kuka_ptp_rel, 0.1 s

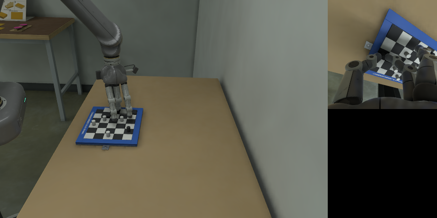R joints -58 32 -43 121 16 46 71, 480 147 46, 0 -7 -100, 7 -100 7, 7, tips 0 -14 175, 30 95 176, 0 16 177, -30 99 175. Torso joints 755. Base. Camera 343 -804 588, 29 81 -51, 94 -33 3

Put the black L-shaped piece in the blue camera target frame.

PTP_REL {A1 0.20, A2 0.21, A3 0.20, A4 0.02, A5 0.28, A6 -0.24, A7 -0.11}
GRIP(0.0)
